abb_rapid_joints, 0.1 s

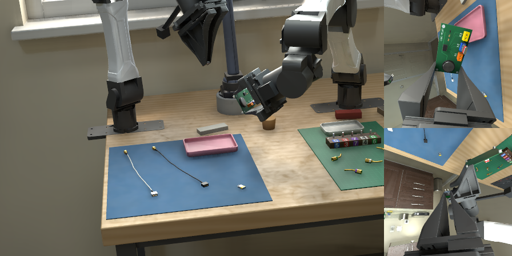R joints 34 -5 85 63 88 -9, 346 -113 1046, 48 35 -80, -66 74 -7, 10. L joints 30 44 56 79 32 -3, 345 -34 945, -42 -74 -52, 33 42 -85, 45. Camera 1590 -248 1398, -93 7 -37, 11 99 -7
T_ROB_R: MoveAbsJ [33.5,-4.5,85.0,63.0,88.4,-9.1], vmax, fine, tool0;
T_ROB_R: g_MoveTo 9.6;
T_ROB_L: MoveAbsJ [30.5,44.2,55.7,79.1,31.7,-3.3], vmax, fine, tool0;
T_ROB_L: g_MoveTo 44.9;

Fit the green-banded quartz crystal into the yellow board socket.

T_ROB_R: MoveAbsJ [24.2,-4.4,83.5,63.3,85.1,-9.1], vmax, fine, tool0;
T_ROB_R: g_MoveTo 6.4;
T_ROB_L: MoveAbsJ [32.4,42.8,55.8,81.5,37.2,-3.3], vmax, fine, tool0;
T_ROB_L: g_MoveTo 34.9;
